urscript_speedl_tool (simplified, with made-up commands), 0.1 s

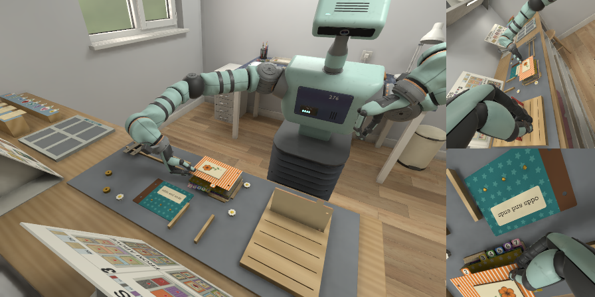R -90 463 520, 96 23 -17, -21 97 9, 0, tips 13 35 103, 18 42 105, 5 43 105. L 366 293 478, 0 100 0, 100 0 6, 0, tips 12 -34 104, 18 -42 105, 4 -41 105. Base. Camera 1345, 1 58 81, 100 -2 0

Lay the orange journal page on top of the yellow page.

right: speedl(in_tool([0.002, 0.021, 0.008, 0.00, 0.00, 0.00]), a=5)
right: rq_move(254)
right: set_thumb([0.000, 0.000, 0.000])
right: set_index([0.000, 0.000, 0.000])
right: set_middle([0.000, 0.000, 0.000])
left: speedl(in_tool([0.000, 0.000, 0.000, 0.00, 0.00, 0.00]), a=5)
left: rq_move(255)
left: set_thumb([0.000, 0.000, 0.000])
left: set_index([0.000, 0.000, 0.000])
left: set_middle([0.000, 0.000, 0.000])
set_base([0.000, 0.000, 0.00])
